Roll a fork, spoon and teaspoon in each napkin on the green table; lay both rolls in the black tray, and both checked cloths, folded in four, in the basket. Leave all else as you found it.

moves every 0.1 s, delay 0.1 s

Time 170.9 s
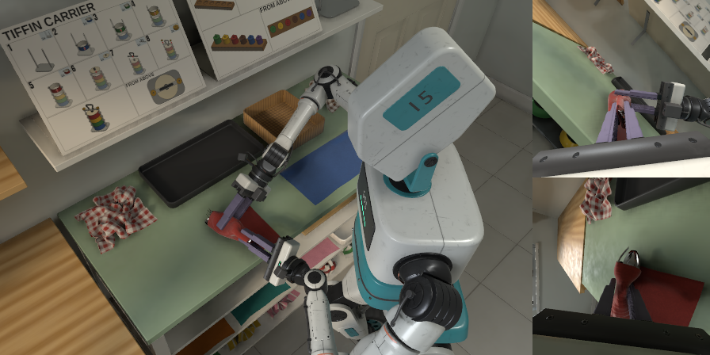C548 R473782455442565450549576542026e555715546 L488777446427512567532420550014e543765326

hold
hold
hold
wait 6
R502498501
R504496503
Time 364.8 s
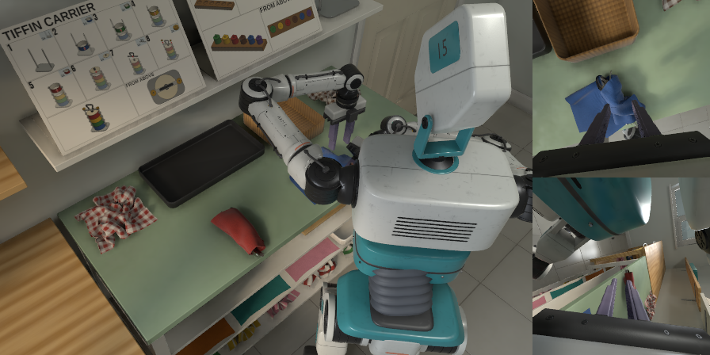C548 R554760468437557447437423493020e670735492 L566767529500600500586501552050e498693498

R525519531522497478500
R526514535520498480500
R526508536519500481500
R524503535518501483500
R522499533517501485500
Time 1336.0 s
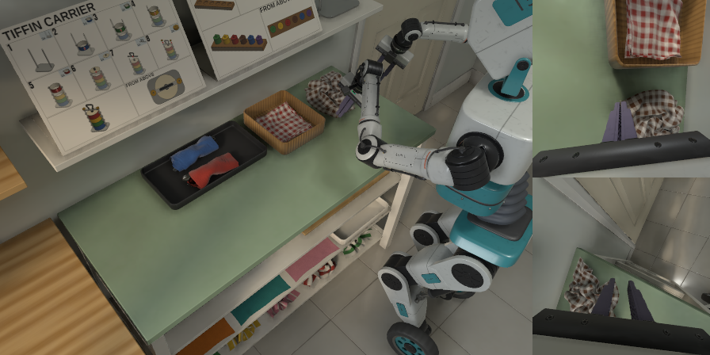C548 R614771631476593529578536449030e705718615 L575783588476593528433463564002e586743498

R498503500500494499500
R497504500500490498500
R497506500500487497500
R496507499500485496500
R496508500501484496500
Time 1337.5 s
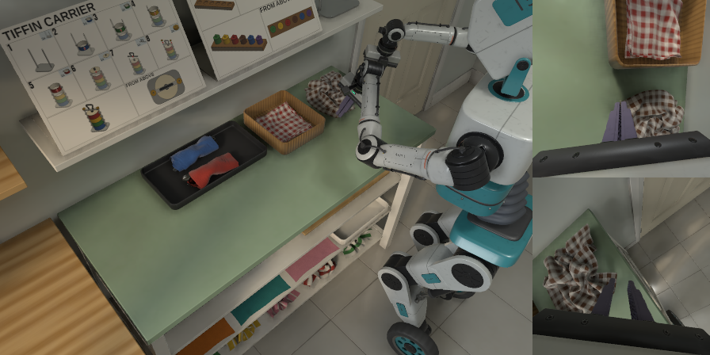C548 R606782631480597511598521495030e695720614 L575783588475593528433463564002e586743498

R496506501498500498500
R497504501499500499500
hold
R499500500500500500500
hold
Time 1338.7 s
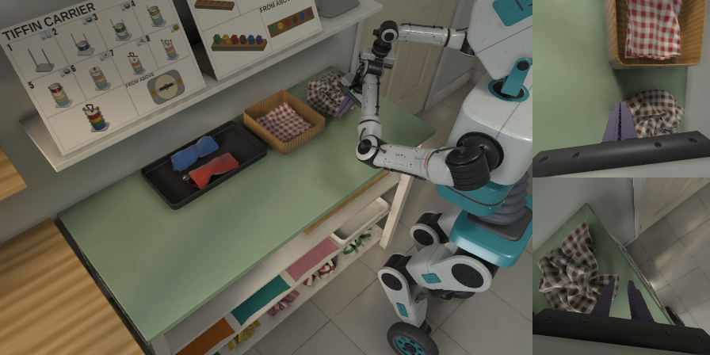C548 R604785632483598507598517495030e689721612 L575783588475593528433463564002e586743498

R497504501498500499500
R496502501498500499500
R495501502499500498500
R495501502499500498500
R495502501499500498500
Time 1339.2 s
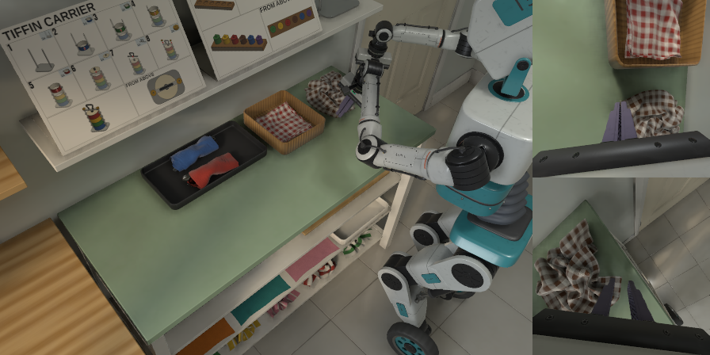C548 R602787632486599504599515494030e684722611 L575783588475593528433463564002e586743498

R496501501499500497500
R496501501499500497500
R497501501499500497500
R498501501499500496500
R497501500499500496500
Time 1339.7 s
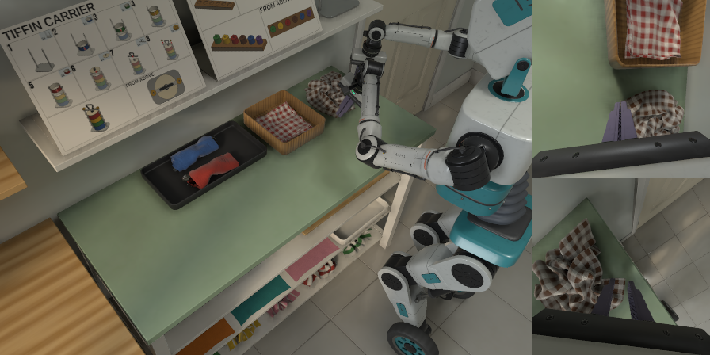C548 R600788633491600502599509494030e677721609 L575783588475593528433463564002e586743498

R497501500499500496500
R498500501
R498500501500500498500
hold
hold
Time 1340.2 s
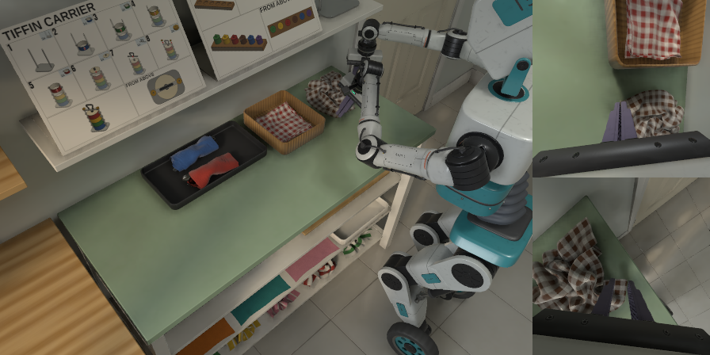C548 R598788633497600500600503494030e670720606 L575783588475593528433463564002e586743498

hold
hold
R500501500
R500502500
hold
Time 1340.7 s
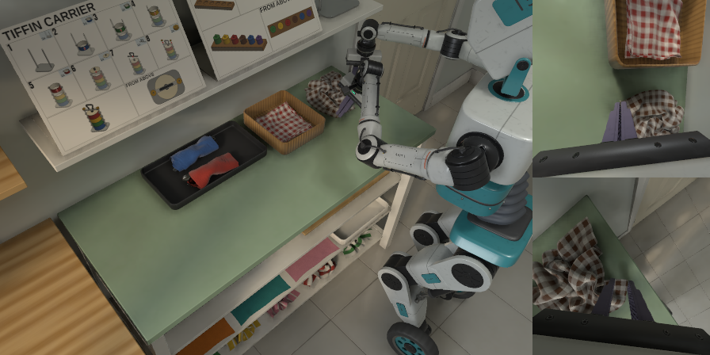C548 R598789633497600500600503494030e670720606 L575783588476593528433463564002e586743498

hold
hold
R500501500
R500502500
hold
R500502500
R500503500
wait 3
R500503500500500500494
R499503500
R497503500500500500490
R496503500500500501500
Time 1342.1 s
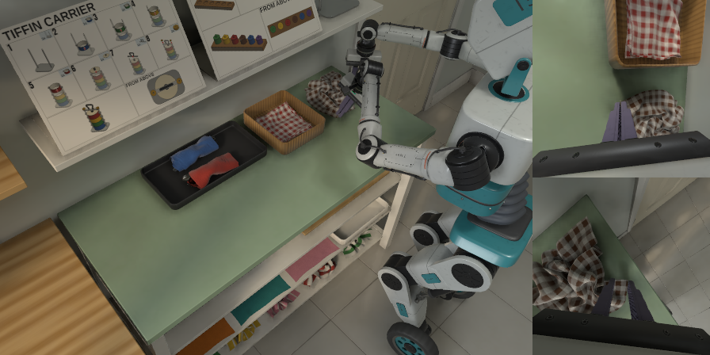C548 R598789633498600500600502494030e670720606 L575783588475593529433463564002e586743498

R496503500500500501490
R497503500500500501495
R496503500500500501490
R496503500500500501490
R496503500500500501490
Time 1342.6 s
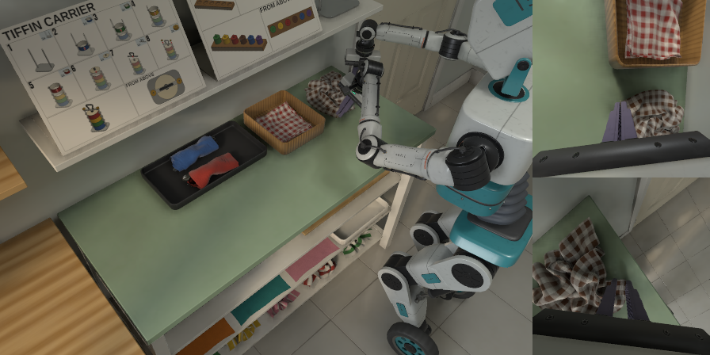C548 R596789634496600500600504494011e668720605 L575783588475593529433463564002e586743498

R499503500
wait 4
R499503500500500500497
R499503500500500500497
hold
hold
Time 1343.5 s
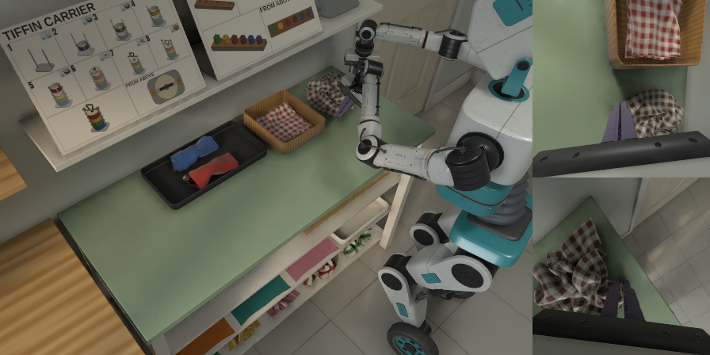C548 R596789634496600500600504494006e668720605 L575783588475593529433463564002e586743498

R500504499500500500495
hold
hold
hold
R500503500
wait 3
R501503499
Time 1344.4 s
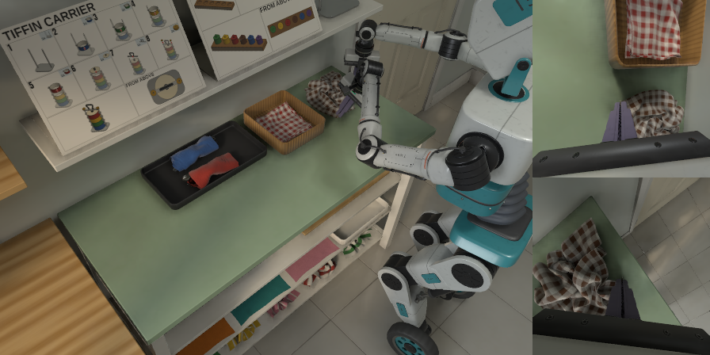C548 R596789634496600501600504494002e668720605 L575783588475593529433463564002e586743498

R501502499500500501500
R502501499500500502500 L500500500
R503500499501500503500 L500499500
R504499499501500504500
R505498499501500504500 L500499500
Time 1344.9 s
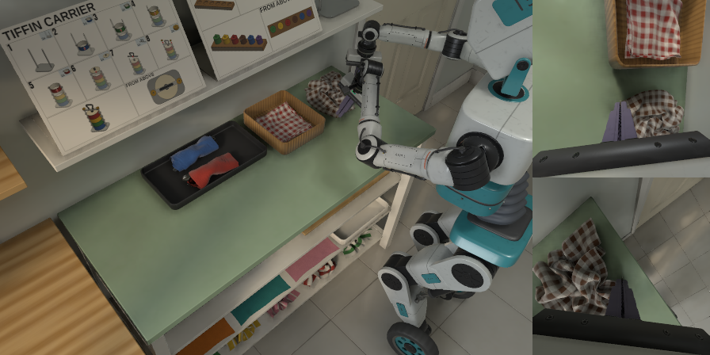C548 R597789633492600502600508494002e672721607 L575782588476593529433463564002e586743498

R505497498502500504500
R505497497503500504500 L500499499
R506498497503501504500 L499498499
R506497496503502504500 L499498499
R507495495503505504500 L499498497
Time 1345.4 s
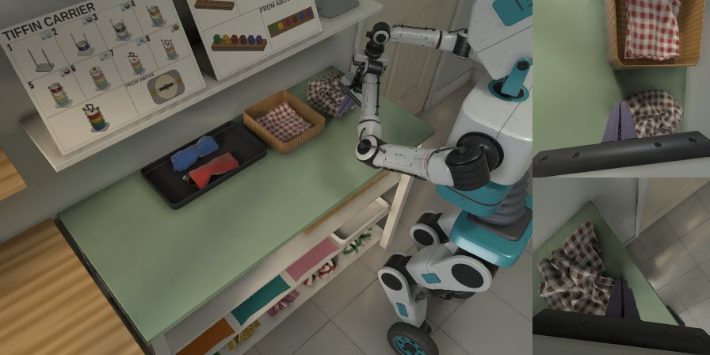C548 R600787632485599507599516494002e682722611 L575782588476593529433463564002e586743498

R509494493503509504500 L499496496501500501500
R509493492503512505500 L498495495502500502500
R509492491503514506500 L498495494
R509491490503514506500 L499494494501500501500
R510490489503514506500 L499493494502500501500
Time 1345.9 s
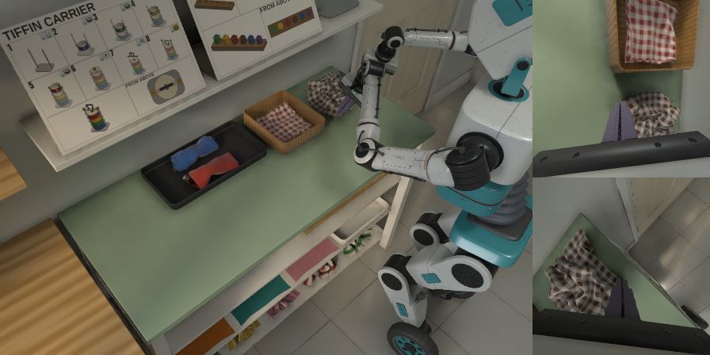C548 R604783628477596518593527476002e694723613 L574779585474592530434460564002e584744495

R510488488503514506500 L498492492502499501500
R509487487503513506500 L499491491502499502500
R509486486503512506500 L499490491502499502500
R509485486503511506500 L499489490502499502500
R509482488503510506500 L501485489503499502500
